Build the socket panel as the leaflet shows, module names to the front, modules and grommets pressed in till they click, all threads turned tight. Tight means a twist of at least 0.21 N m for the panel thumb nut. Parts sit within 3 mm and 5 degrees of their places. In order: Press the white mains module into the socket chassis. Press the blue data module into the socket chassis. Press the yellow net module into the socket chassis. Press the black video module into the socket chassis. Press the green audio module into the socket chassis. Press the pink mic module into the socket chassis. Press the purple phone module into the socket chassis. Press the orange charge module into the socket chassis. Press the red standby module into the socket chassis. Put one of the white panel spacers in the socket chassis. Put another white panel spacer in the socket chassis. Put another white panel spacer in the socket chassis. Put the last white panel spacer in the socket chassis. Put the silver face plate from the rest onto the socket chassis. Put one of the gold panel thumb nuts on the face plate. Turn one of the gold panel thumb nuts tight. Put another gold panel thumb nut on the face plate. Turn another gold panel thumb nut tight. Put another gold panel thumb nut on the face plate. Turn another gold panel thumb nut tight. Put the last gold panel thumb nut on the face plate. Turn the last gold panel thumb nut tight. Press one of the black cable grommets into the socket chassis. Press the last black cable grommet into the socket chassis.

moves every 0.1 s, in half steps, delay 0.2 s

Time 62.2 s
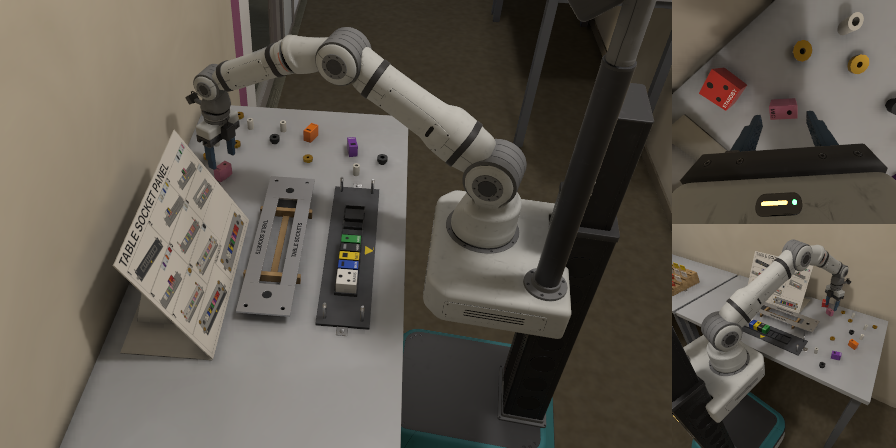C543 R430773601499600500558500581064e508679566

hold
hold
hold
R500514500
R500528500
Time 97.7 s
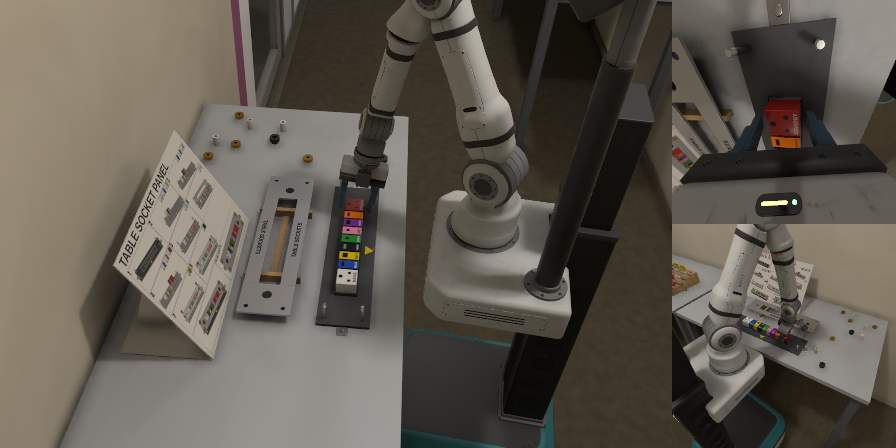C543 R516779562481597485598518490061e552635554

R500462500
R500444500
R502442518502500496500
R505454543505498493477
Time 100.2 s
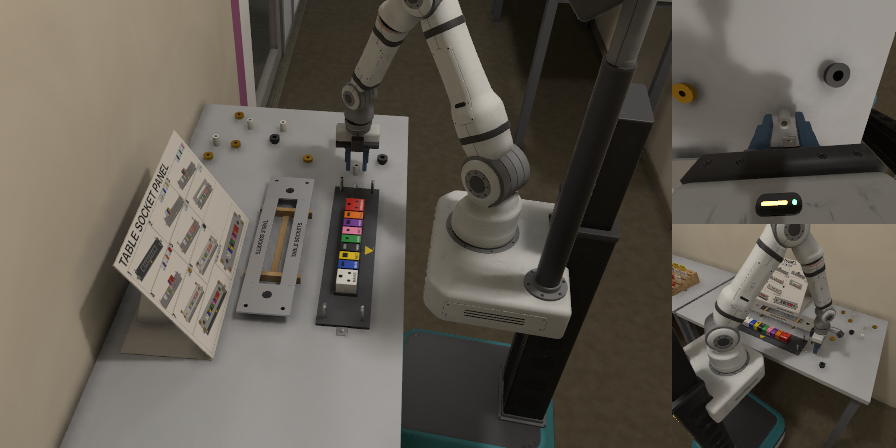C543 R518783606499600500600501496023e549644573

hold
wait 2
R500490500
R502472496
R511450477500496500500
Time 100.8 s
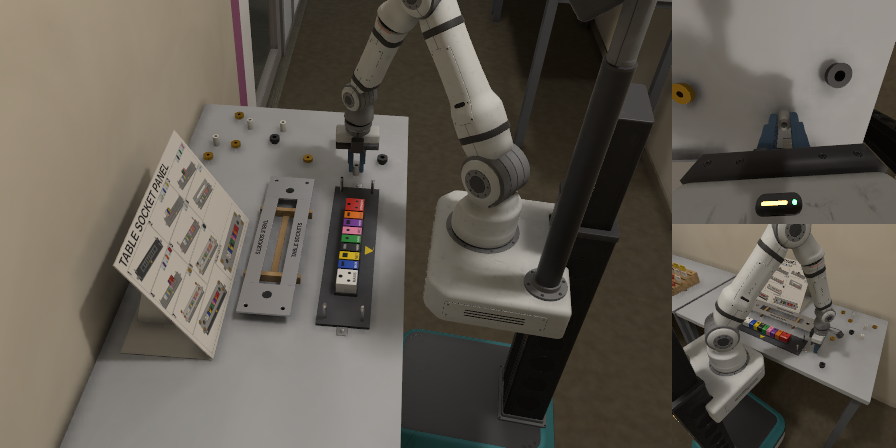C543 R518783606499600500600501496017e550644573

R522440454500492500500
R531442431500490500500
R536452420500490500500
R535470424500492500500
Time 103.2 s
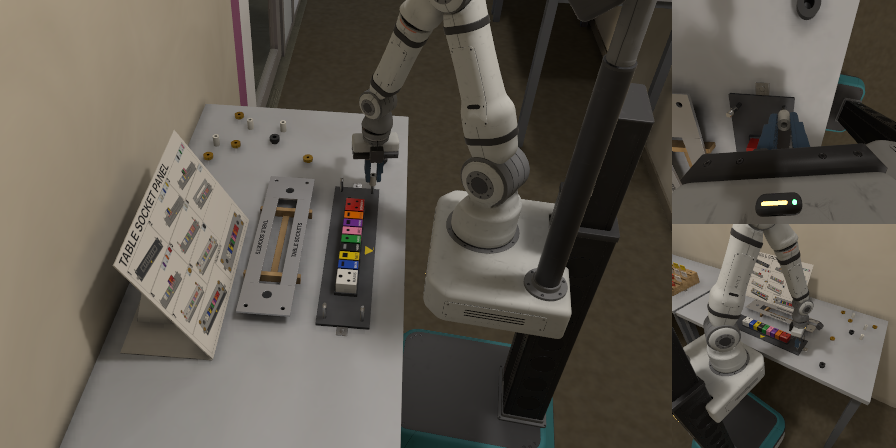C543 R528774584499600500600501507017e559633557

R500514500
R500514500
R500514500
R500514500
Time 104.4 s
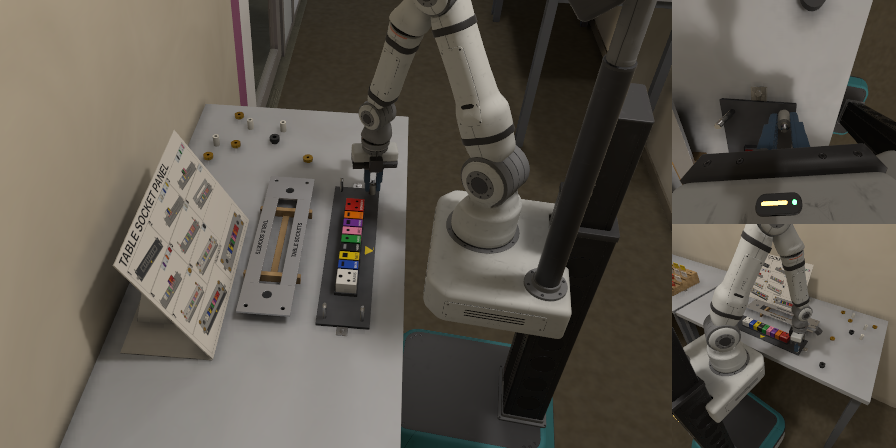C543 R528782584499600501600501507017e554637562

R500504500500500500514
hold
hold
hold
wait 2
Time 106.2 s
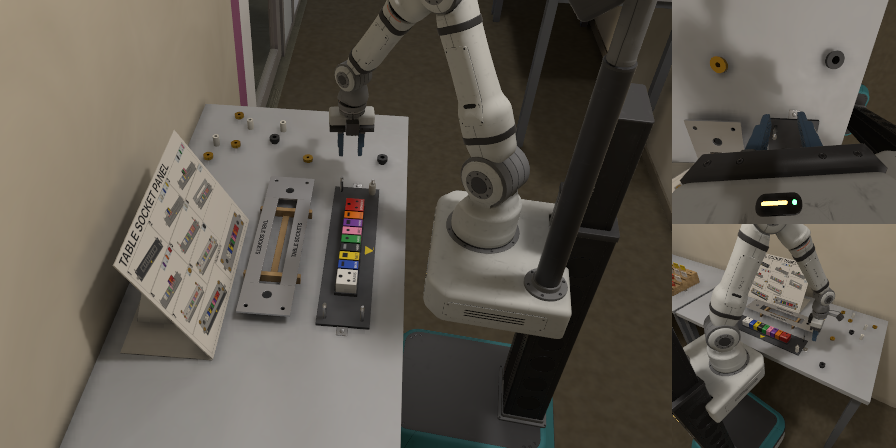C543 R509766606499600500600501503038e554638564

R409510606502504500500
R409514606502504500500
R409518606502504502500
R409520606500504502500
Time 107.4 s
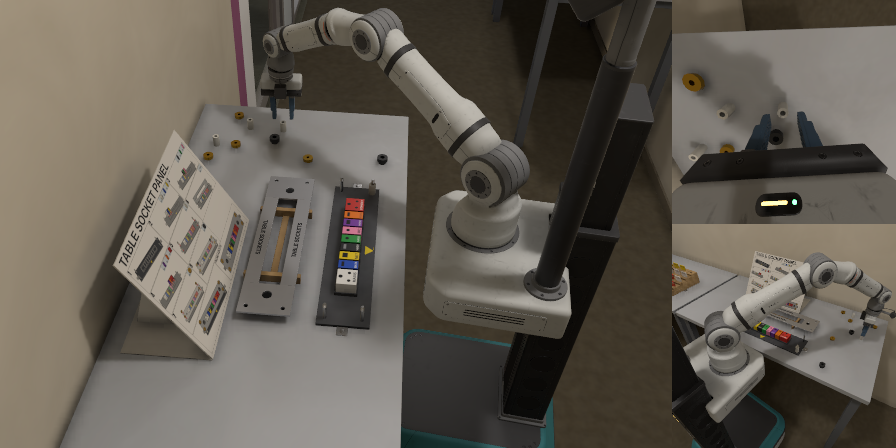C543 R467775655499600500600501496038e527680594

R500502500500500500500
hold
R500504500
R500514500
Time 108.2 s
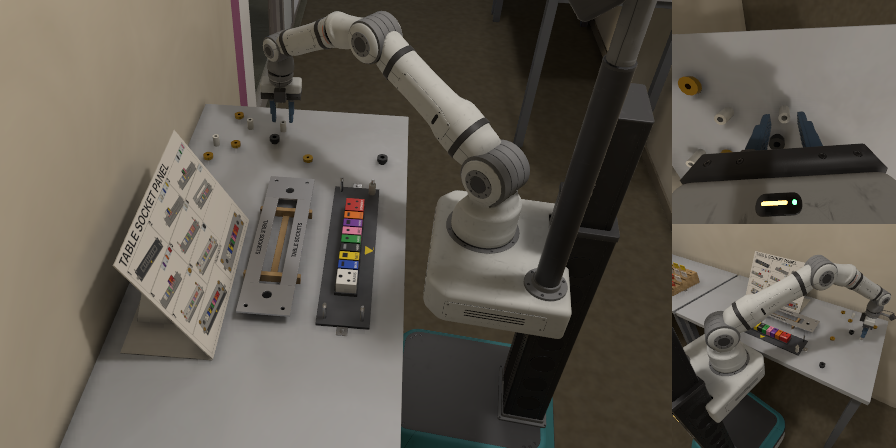C543 R466780655499600500600501496038e526683595

R500516500
R500508500
hold
hold
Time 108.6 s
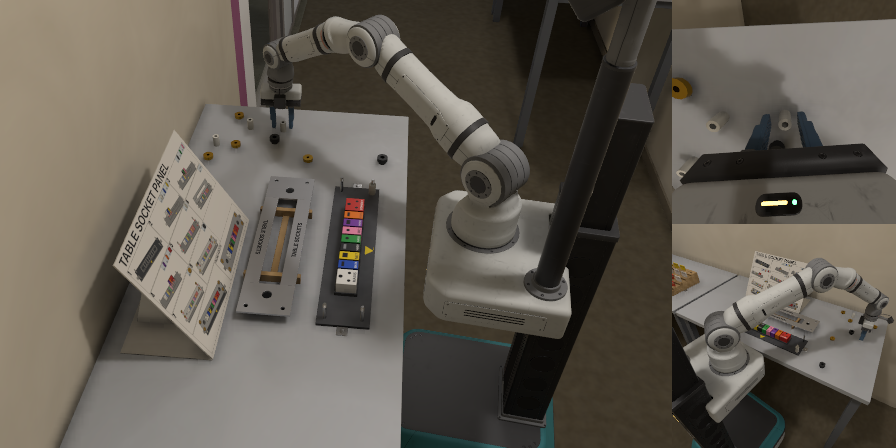C543 R466783655499600500600501496038e525685596

hold
hold
hold
hold
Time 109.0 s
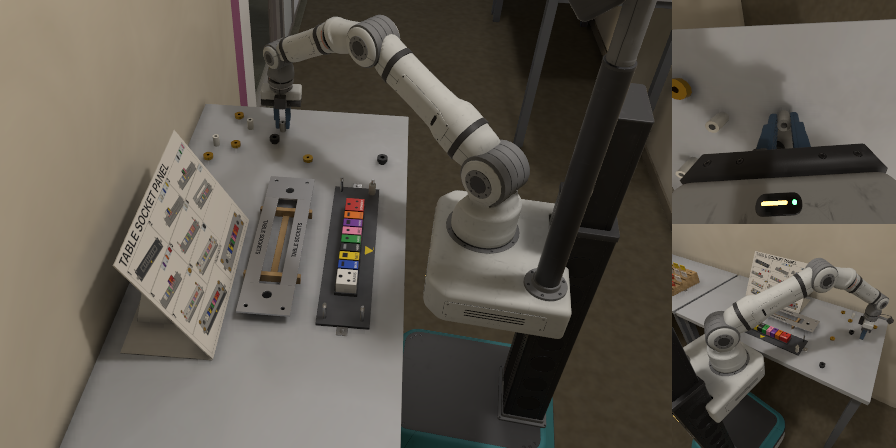C543 R466783655499600500600501496017e525684596

R500488498
R503474494
R515460474
R533458448
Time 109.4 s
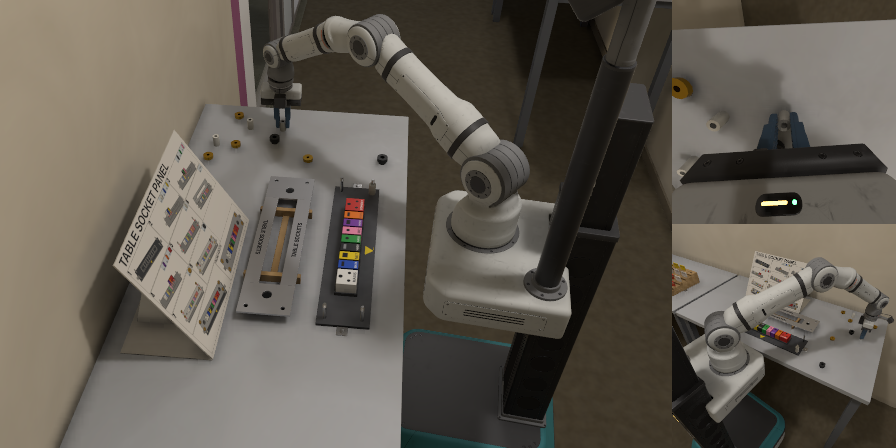C543 R466780655499600501600501496017e526683595

R548458421500502500500
R560464403
R565472393
R568476391
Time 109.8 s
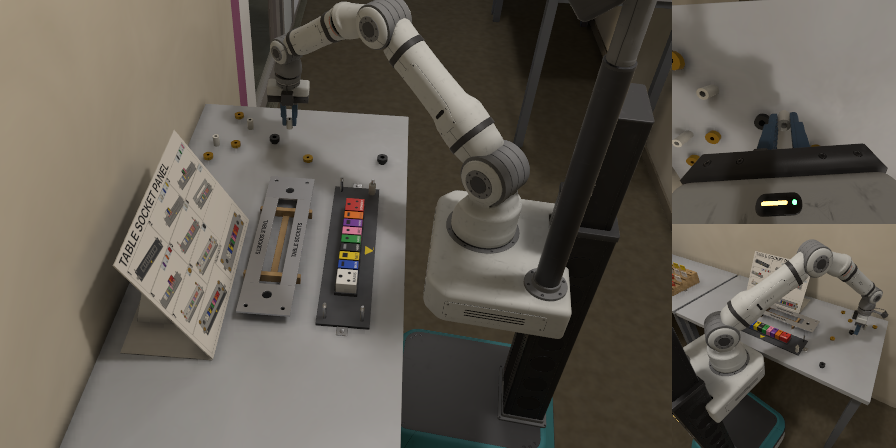C543 R475772640499600501600501495017e532664586

R568480389498502498500
R568484389
R566488389
R566490391
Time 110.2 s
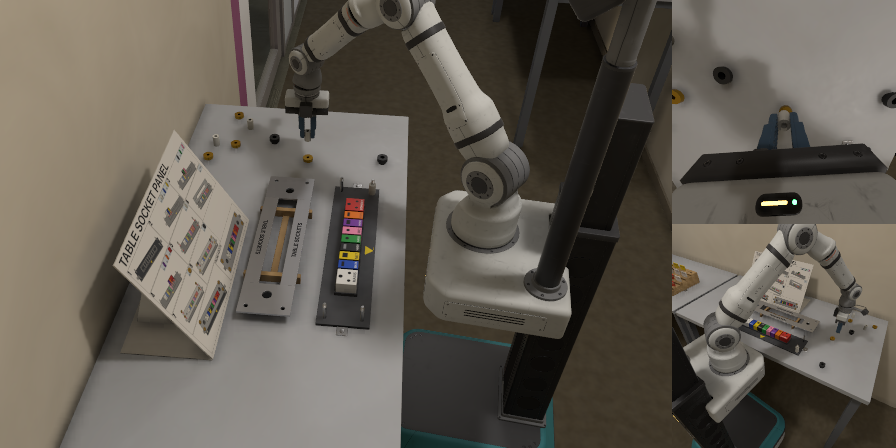C543 R489768618499600501600501494017e541648572

R565494395
R563500399500502500500
R553506414
R541510430
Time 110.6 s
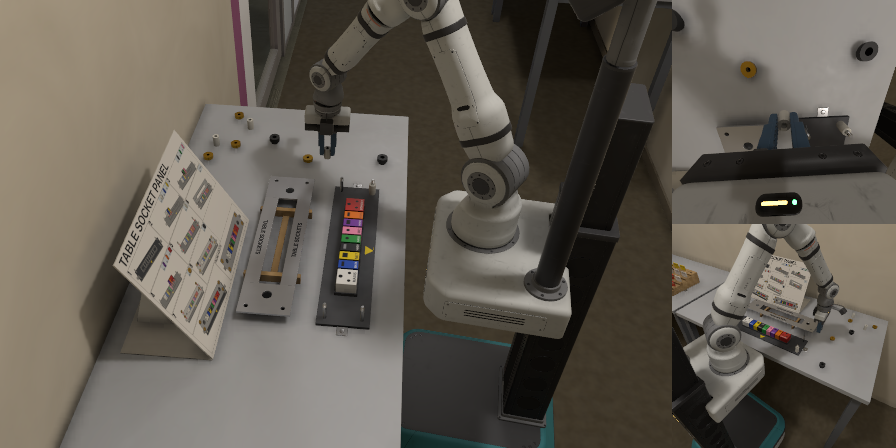C543 R502766596499600501600501494017e550637559

R525514457
R513514477
R505512491
hold
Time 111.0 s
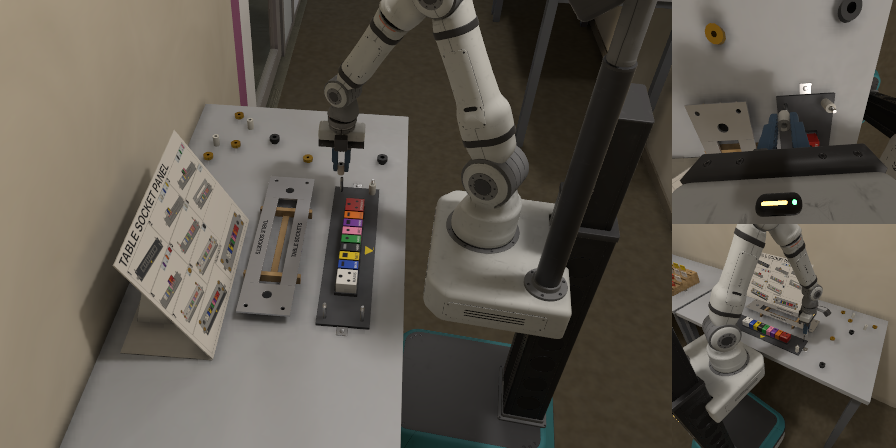C543 R508768586499600501600501493017e553635555

hold
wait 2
R500506500
R502510500
R502514500
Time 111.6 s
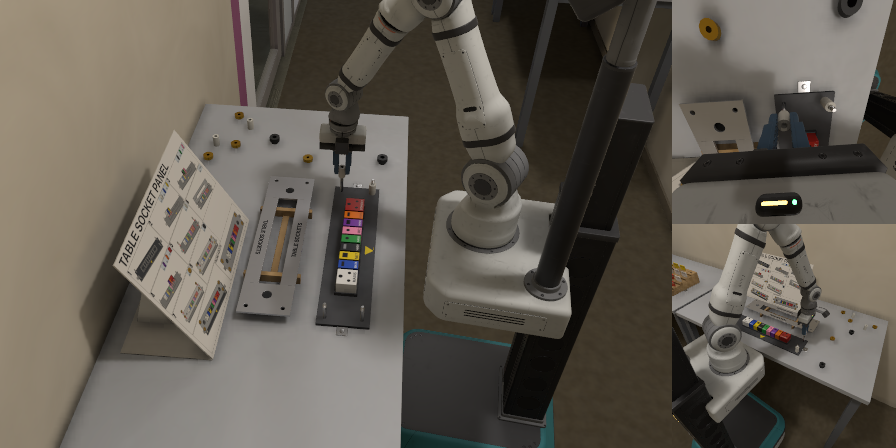C543 R509769585499600501600501493017e553635555

R500514500
R500514500
R500498500
hold
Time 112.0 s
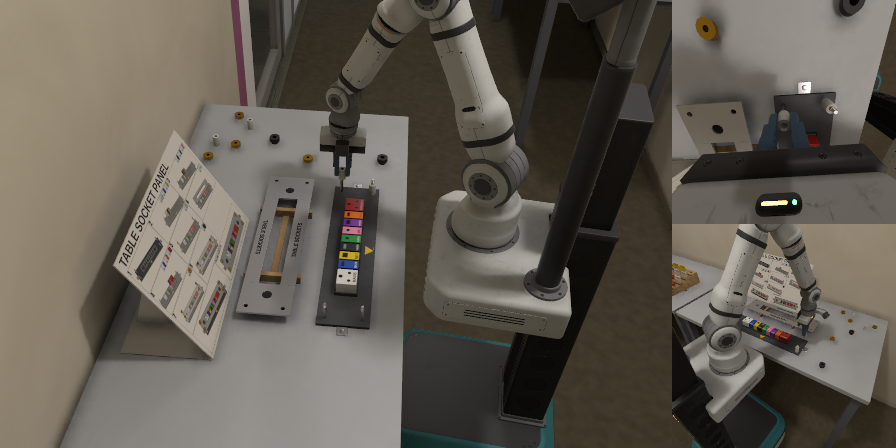C543 R509771585499600501600501493017e551636556

hold
hold
hold
hold
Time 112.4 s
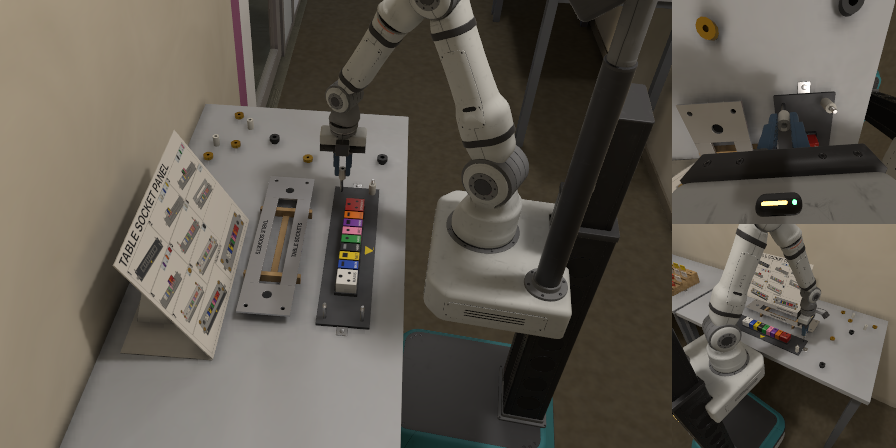C543 R509770585499600501600501493017e552635556

hold
R498504502
hold
R498504502
hold
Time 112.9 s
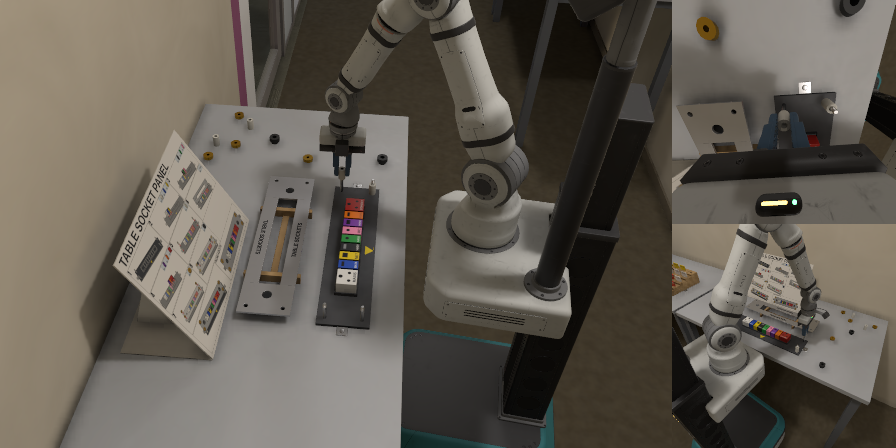C543 R508771586499600501600501493017e552636556

R500504500
R500506500
R500510500
R502512500
R502514500
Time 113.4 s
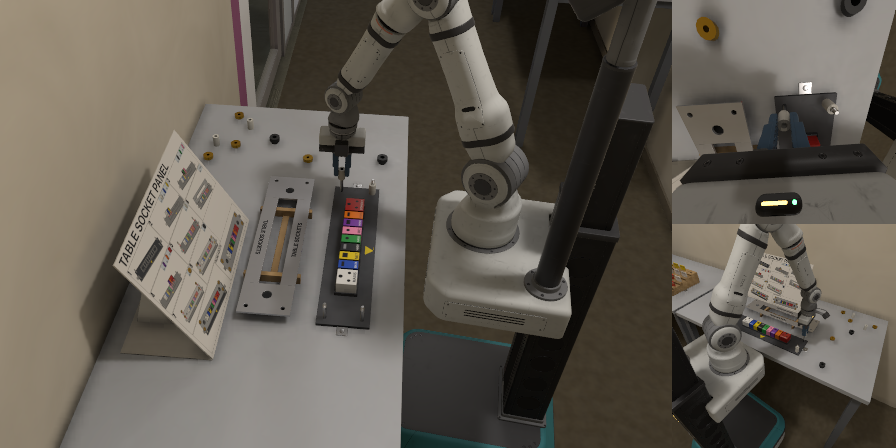C543 R508771586499600501600501493017e551636556

R500514498
R500514498
R500514500
R500514502
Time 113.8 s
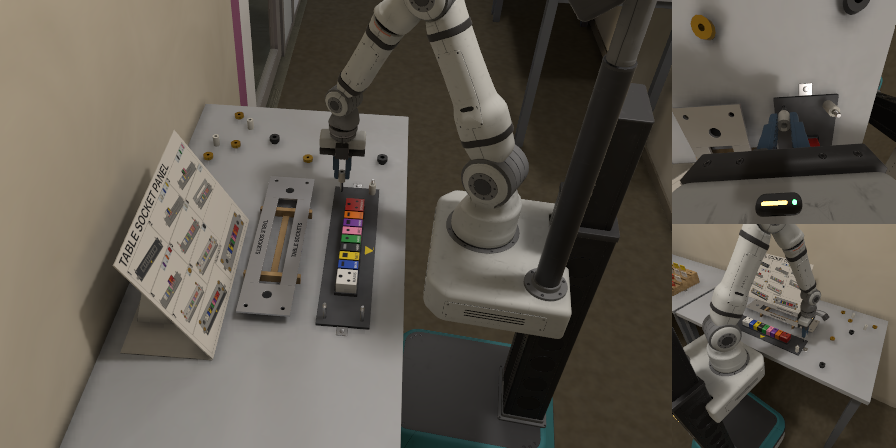C543 R508774586499600501600501493017e549637557

R500514500
R500514500
R500514500
R500514500
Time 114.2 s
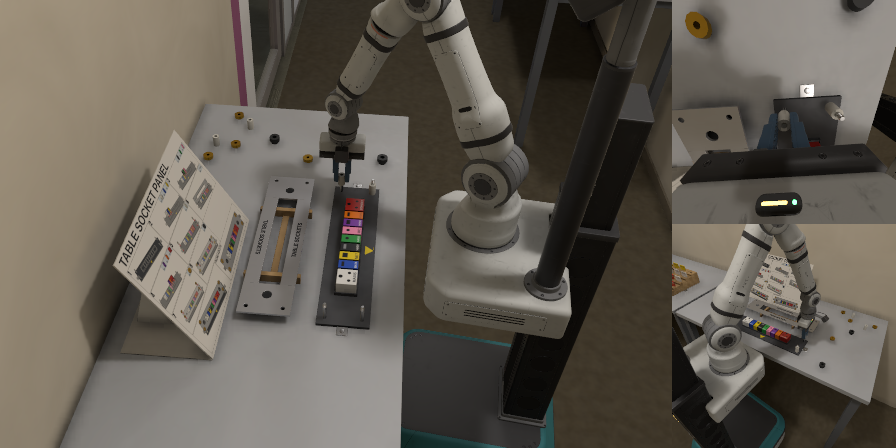C543 R509776586499600501600501493017e548638559

R500514500
R500514500
R500514500
R500514500
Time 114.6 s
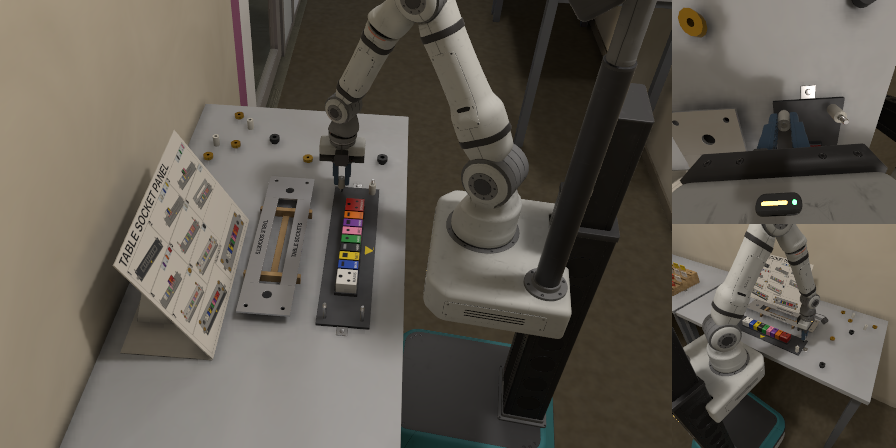C543 R508779586499600501600501493017e546640560

R500514500
R500512500
R500508500
hold
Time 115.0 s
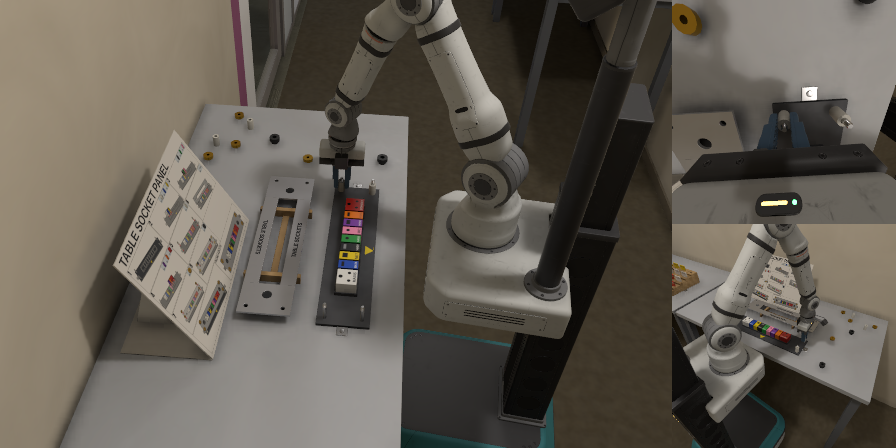C543 R508781586499600501600501493017e544641561

hold
R500504500500500500514
hold
hold
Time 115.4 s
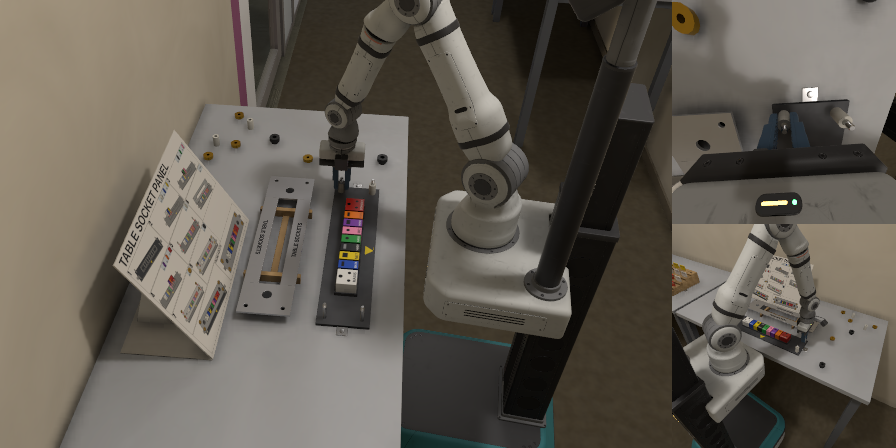C543 R508782586499600501600501493017e544641561

hold
R500492500
R500474500
R500456500500502500500
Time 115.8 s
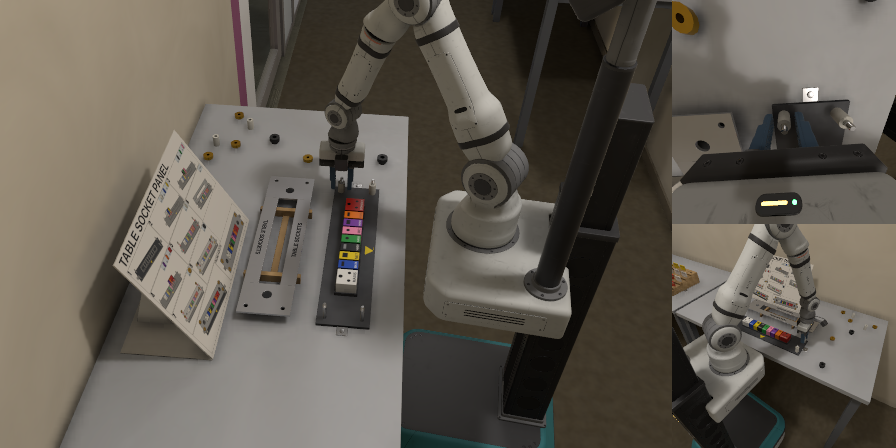C543 R508781586499600501600501493031e544641561

R500440502500506500500
R486442516498520500500
R463456542496544502500
R437474567494560501507
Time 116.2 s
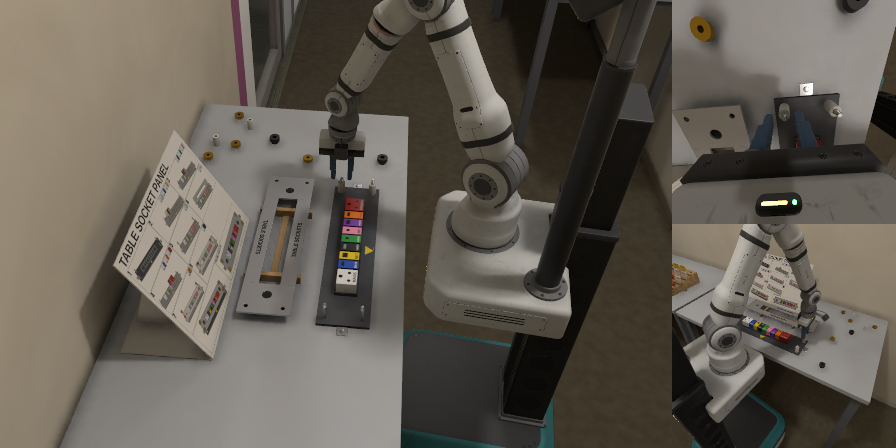C543 R508770587499600501599501487031e551636556

R419486587494566501500
R412494594496566502500
R410500598498564504500
R410504598498560504500
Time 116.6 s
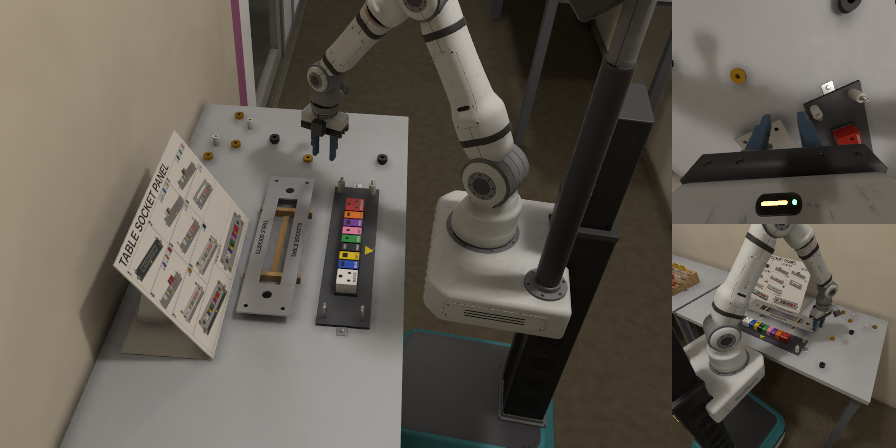C543 R493766603498600497584500446038e545642564

R410506598498558504500
R410510598498560504500
R408512598499560506500
R407514600499560506500
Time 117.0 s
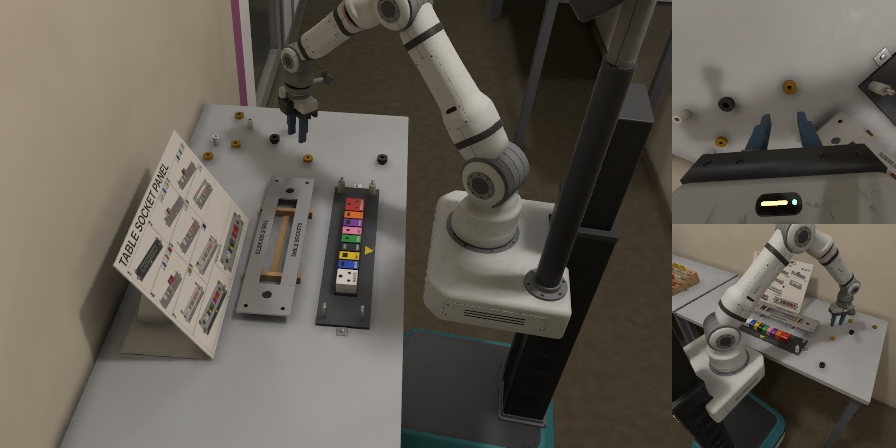C543 R474766623494600496553500416038e535654576

R409516600499560506500
R412520598501560506500
R416522593501560506500
R428524580501556506500
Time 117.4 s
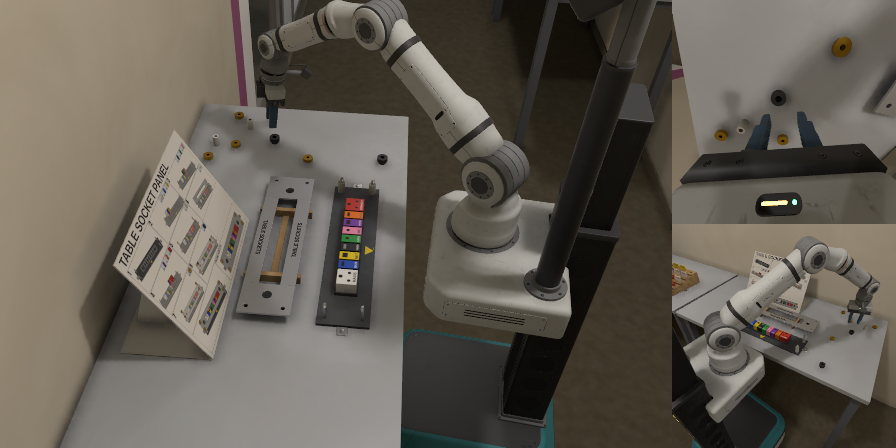C543 R455769643489599498513500401038e525674587

R444526562502550504500
R461522540503540504500
R477518521503528504500
R491512511502516502500
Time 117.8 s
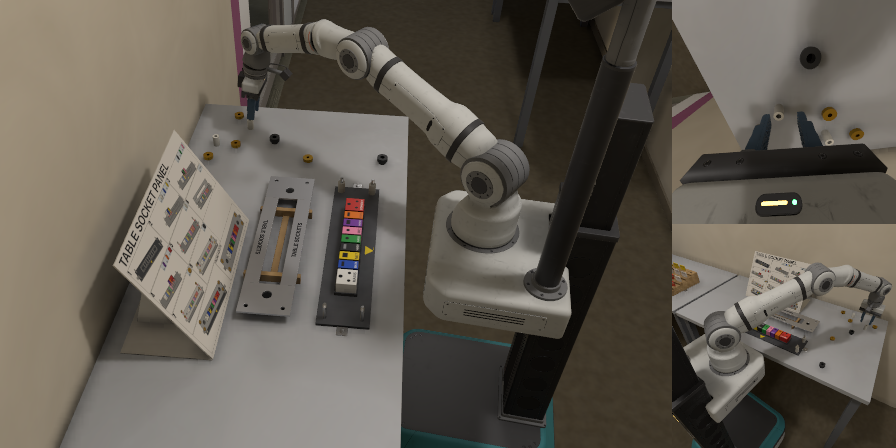C543 R444773656487599503478500403038e519694594

hold
R498504502500502500500
hold
hold
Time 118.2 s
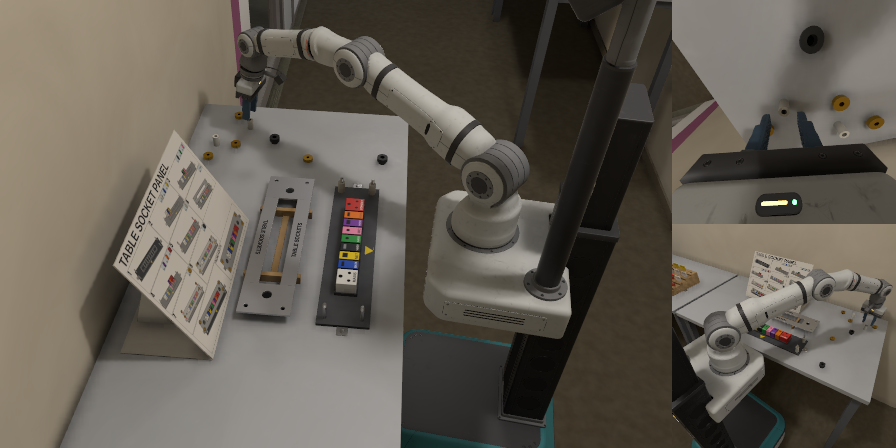C543 R442774658486599504470500404038e518697594

R500516498
R502530498
R502540498
R500536500500500500463
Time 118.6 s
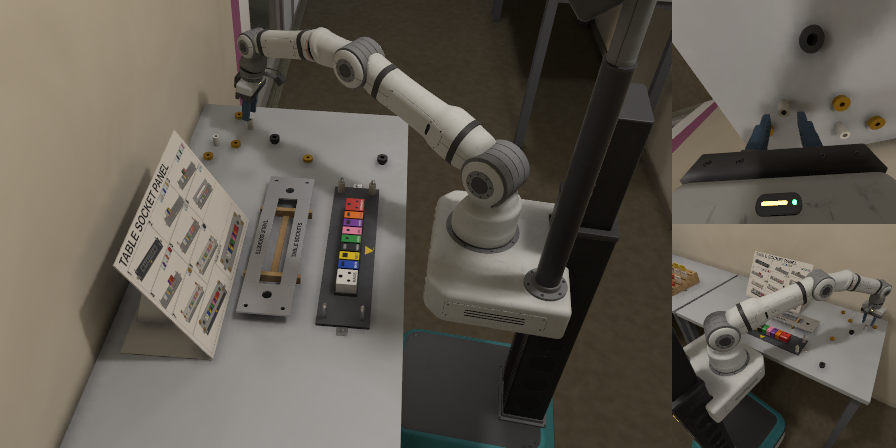C543 R442777657486599504470500404038e518698595

R500526500
R500516500
R500508500
hold
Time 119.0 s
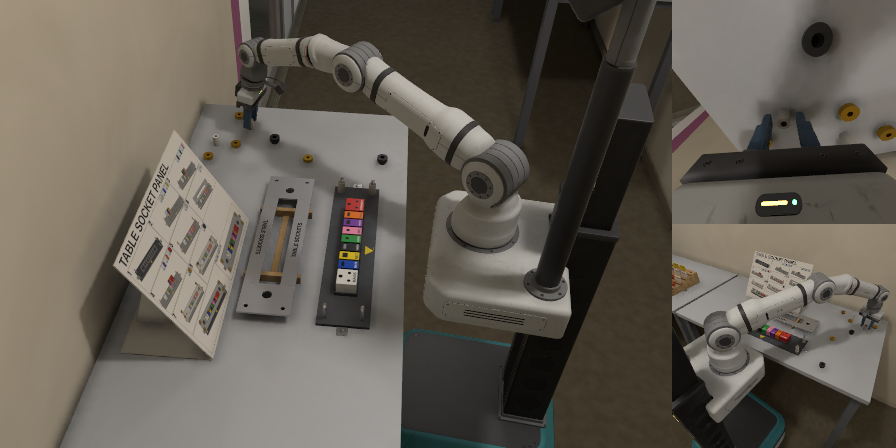C543 R442783657486599504470500405025e517701595

hold
hold
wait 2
R500488498
R503474492500496500500
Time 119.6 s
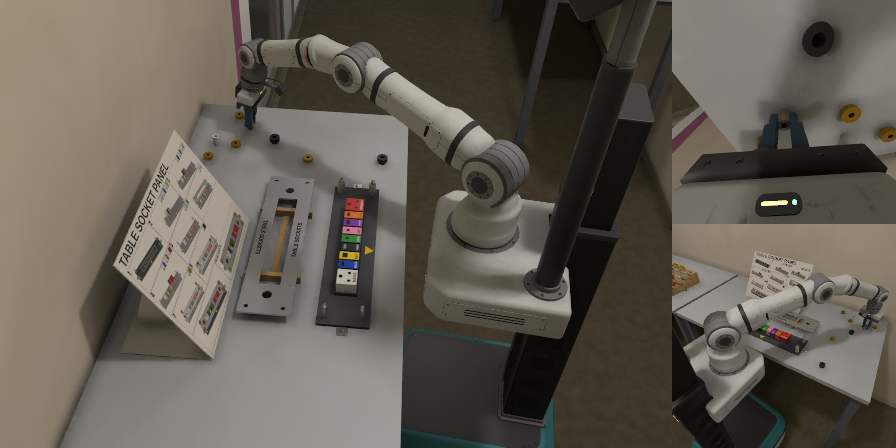C543 R442783657486599504470500404016e517701595

R510466469500488500500
R519470440500482500500
R529472407500478500500
R538476384500476500500
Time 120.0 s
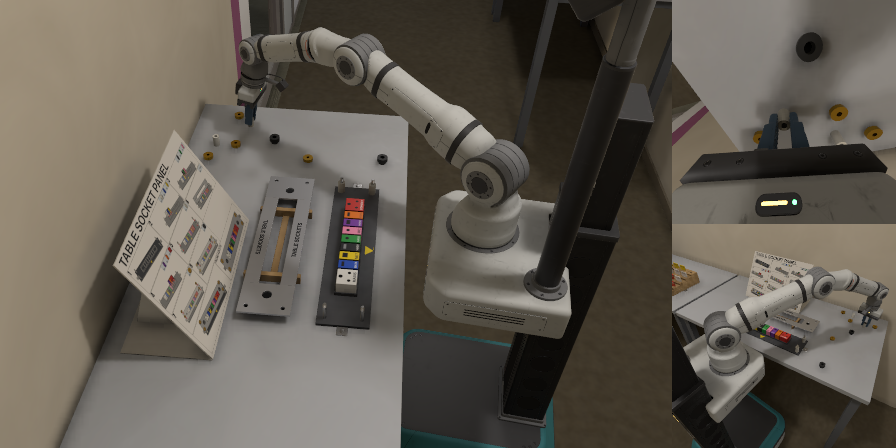C543 R444777651486599503477500403016e519690592

R542480372500476500500
R542484368498478498500
R542488368498478498500
R542488370498480500500
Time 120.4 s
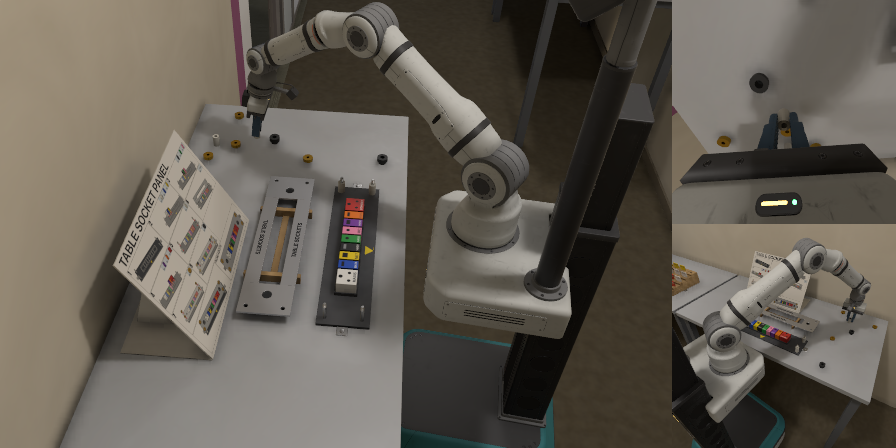C543 R452773627485599502493501400016e524666579

R544490370498480500500
R544490370498480498500
R542492368498480498500
R540492368498480500500
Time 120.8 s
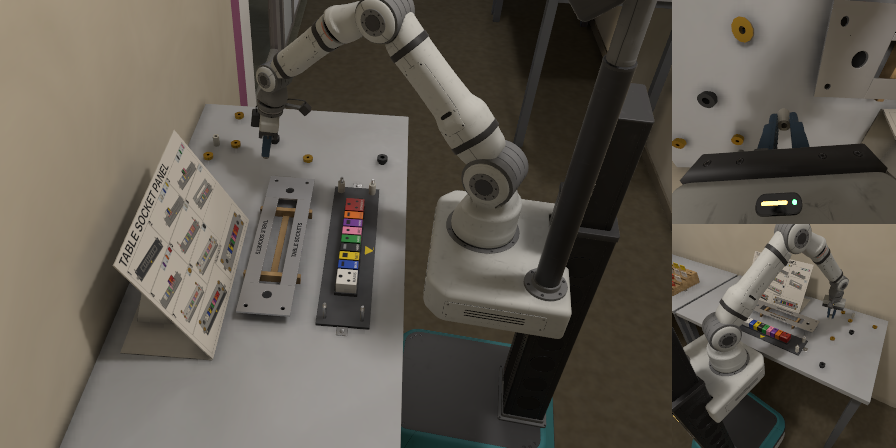C543 R460770600485599500508501400016e530652565

R542494370498480500500
R542494370500482500500
R542494370500482500500
R542494370498480500500
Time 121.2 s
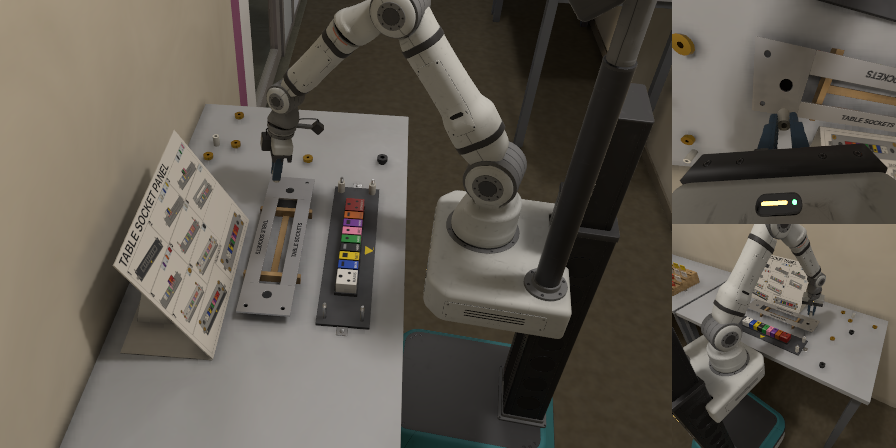C543 R469768573485599498522501402016e536643551

R542496370498480498500
R540496370498480498500
R540496368498480500500
R540496370498480500500
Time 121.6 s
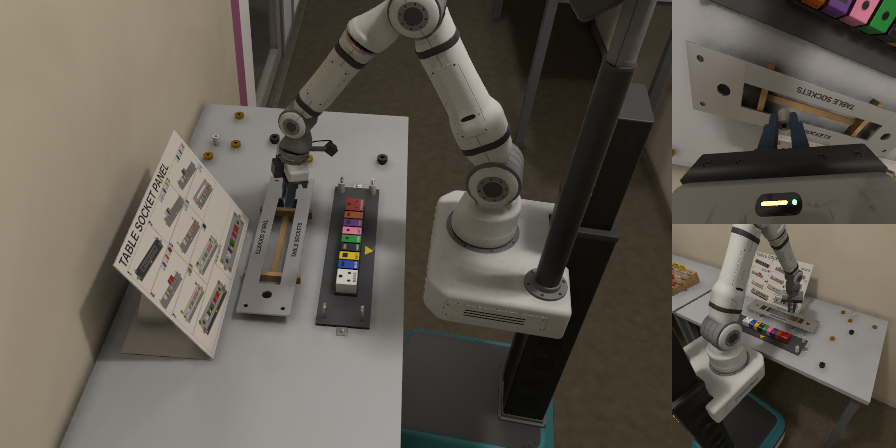C543 R478767546486599496535501406016e542637538

R542498370498480500500
R540500368498480500500
R542500368498480500500
R540502368500480500500
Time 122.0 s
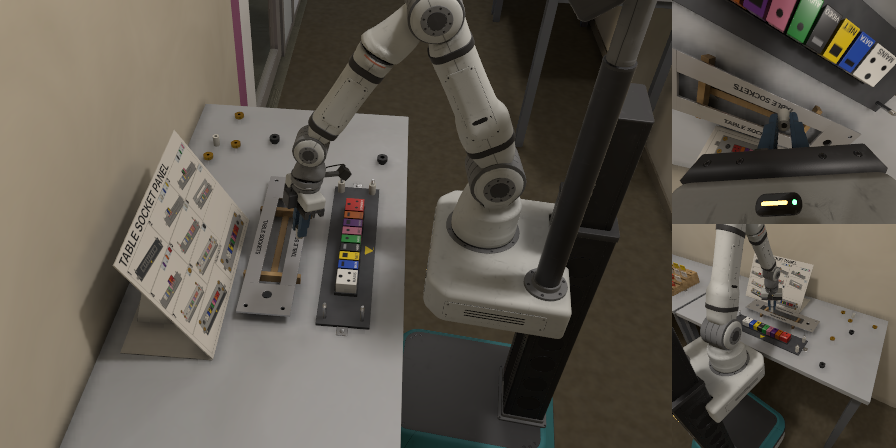C543 R486766519487599493548501412016e548633527

R540504372500478500500
R537506376498478500500
R533508393498478500500
R527510413498480500500
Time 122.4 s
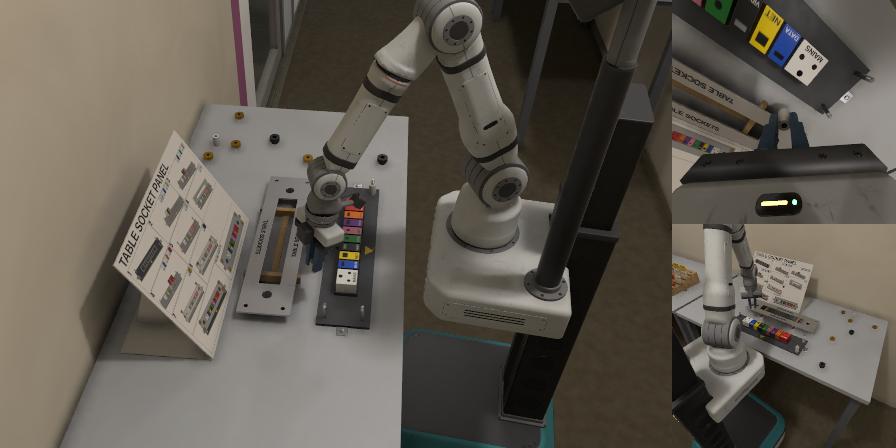C543 R495766493488599492561501421016e552633516

R515512439498484498500
R508512465498488498500
R502510484498492500500
hold
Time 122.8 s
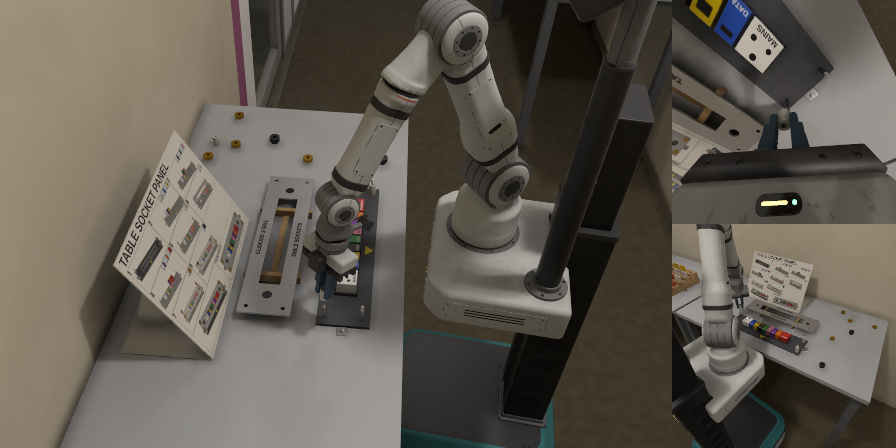C543 R499768479490599490570500429016e551634510

hold
hold
R500504500
R500506500
R500510500
